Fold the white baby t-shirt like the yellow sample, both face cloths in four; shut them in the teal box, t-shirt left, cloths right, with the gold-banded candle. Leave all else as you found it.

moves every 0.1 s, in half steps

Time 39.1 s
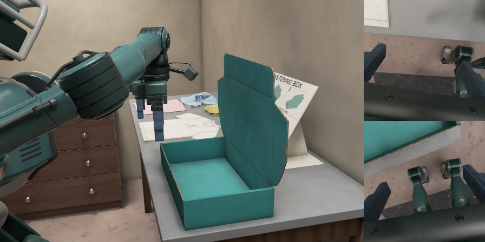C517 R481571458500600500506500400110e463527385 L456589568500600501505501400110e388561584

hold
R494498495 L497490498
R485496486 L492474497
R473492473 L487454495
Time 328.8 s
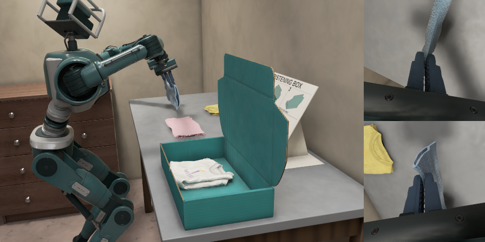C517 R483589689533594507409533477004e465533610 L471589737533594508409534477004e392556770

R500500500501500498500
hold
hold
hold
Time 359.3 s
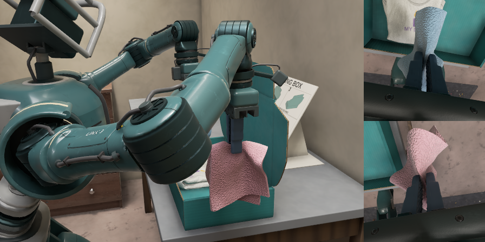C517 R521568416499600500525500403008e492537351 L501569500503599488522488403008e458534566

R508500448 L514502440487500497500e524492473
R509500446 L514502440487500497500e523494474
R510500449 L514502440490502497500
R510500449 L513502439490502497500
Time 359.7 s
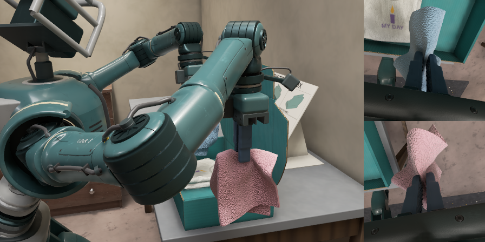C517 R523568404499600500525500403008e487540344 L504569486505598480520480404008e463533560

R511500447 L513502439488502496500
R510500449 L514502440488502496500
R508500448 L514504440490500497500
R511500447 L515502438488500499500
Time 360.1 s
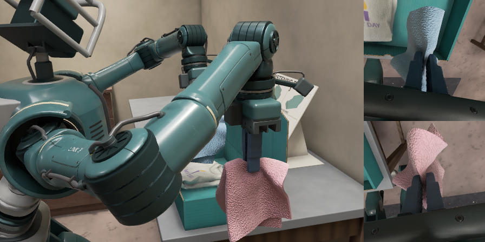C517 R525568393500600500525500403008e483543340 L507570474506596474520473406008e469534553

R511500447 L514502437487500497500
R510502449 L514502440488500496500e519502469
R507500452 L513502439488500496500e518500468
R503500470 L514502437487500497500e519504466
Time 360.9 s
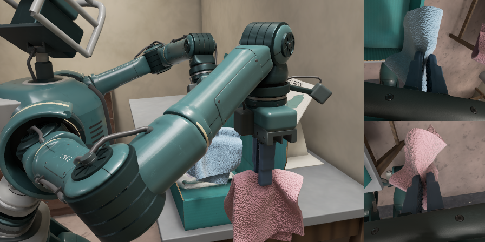C517 R528569382500600500525500403008e478546336 L513572448510590459518457411008e478536539

L513506441490500497500e516510464
L513508441488500499500e516512464
L513516441490500497500e514516466
L513524441490500497500e514518466
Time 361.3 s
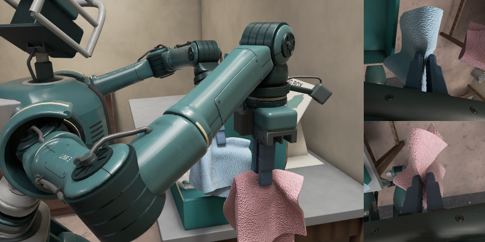C517 R528569382500600500525500403008e478546336 L516574436511587453517451414008e481538531

L512532443490500497500e514522466
L511540453491500498500e512524471
L509544466494500498500
L505550481
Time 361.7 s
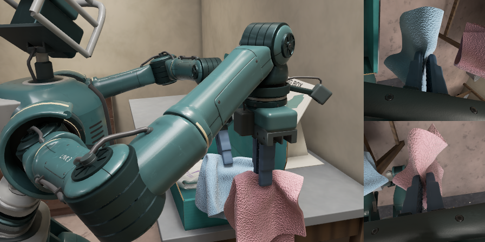C517 R528569382499600500525500403008e478547336 L518583427512585449517447417008e484543524

L501556488
L501564493
L501564496
L500544497
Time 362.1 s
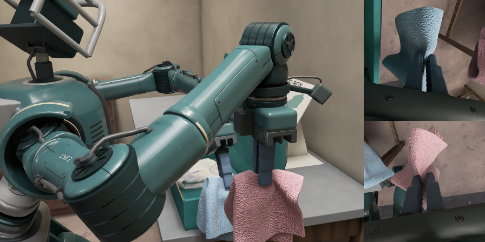C517 R528569382499600500525500403008e478546336 L519595426512585449517447417008e485549524

hold
hold
hold
hold
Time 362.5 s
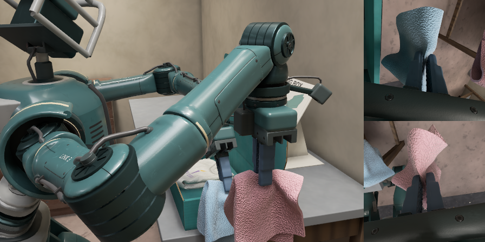C517 R528569382500600500525500403008e478546336 L519596426513585449517447417008e485550524

hold
hold
hold
hold
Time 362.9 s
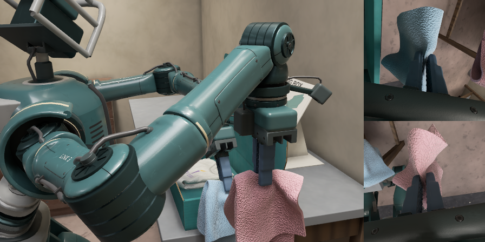C517 R528569382499600500525500403008e478546336 L519596426513585449517447417008e485550524

hold
hold
hold
hold
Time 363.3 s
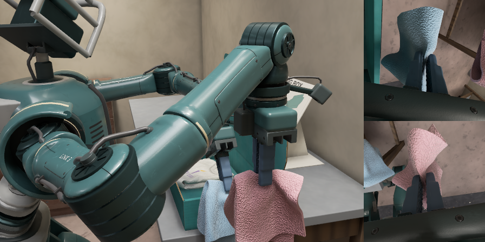C517 R528569382499600500525500403008e478546336 L519596426513585449517447417008e485550524

hold
hold
hold
hold
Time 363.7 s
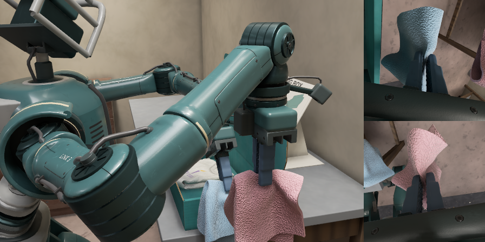C517 R528569382499600500525500403008e478546336 L519596426513585449517447417008e485550524

hold
hold
hold
hold
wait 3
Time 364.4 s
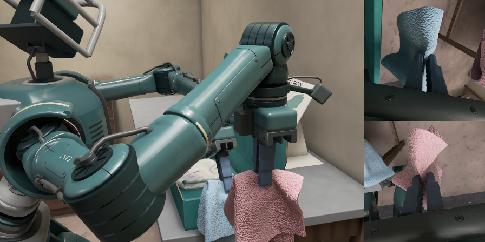C517 R528569382499600500525500403008e478546336 L519596426513585449517447417008e485550524

L498510516
L495520532498502499500
L495522542e492506542
L492516542
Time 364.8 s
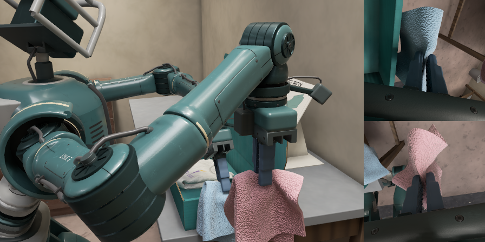C517 R528569382499600500525500403008e478547336 L518599431513585448516447417008e484552529

L491510541
L489510543
L489510543
L489510543
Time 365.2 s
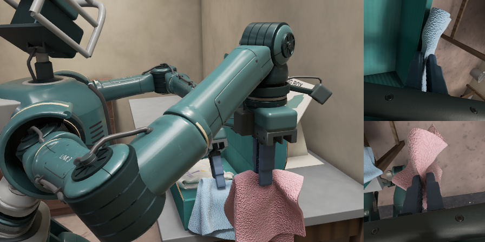C517 R528569382499600500525500403008e478547336 L515601441513585448516447417008e482553538

L491512544
L491516544
L491522544
L491526541
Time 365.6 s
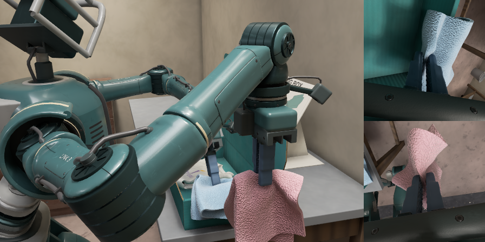C517 R528569382500600500525500403008e478547336 L513605450513584448516447417008e478555546

L492528537
L493530535e484512530
L493532535e485512526
L492532532e483512528
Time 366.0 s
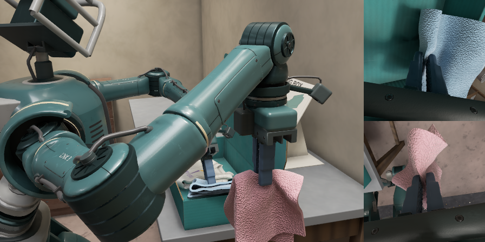C517 R528569382500600500525500403008e478546336 L511611457513585448516447417008e475558553

L492530532
L494528531
L493526528
L493524528
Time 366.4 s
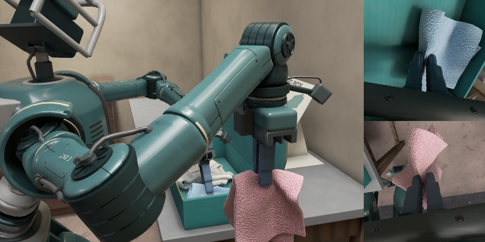C517 R528569382499600500525500403008e478546336 L510617463513585448516447417008e471561558

L493520528
L495518526
L496514525
L496510522
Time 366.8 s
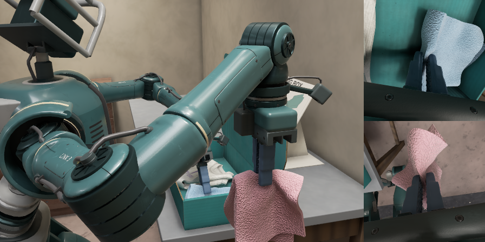C517 R528569382499600500525500403008e478546336 L509620469513584448516447417008e468563562

L495508519
L496506518
hold
hold
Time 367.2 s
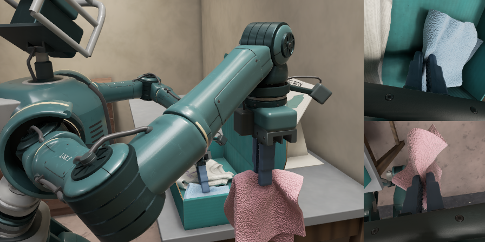C517 R528569382500600500525500403008e478546336 L508621471513584448516446417008e465564564

hold
hold
L497502508502500501500
L496502515503498502500
L495502519
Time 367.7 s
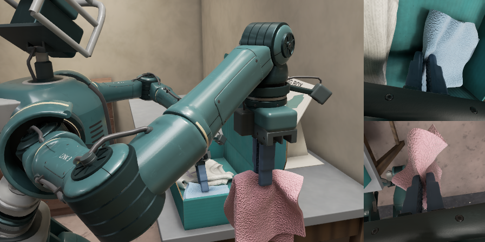C517 R528569382499600500525500403008e478546336 L508621473512585449517447417008e465564565

L496502518
L496502512
hold
hold
hold
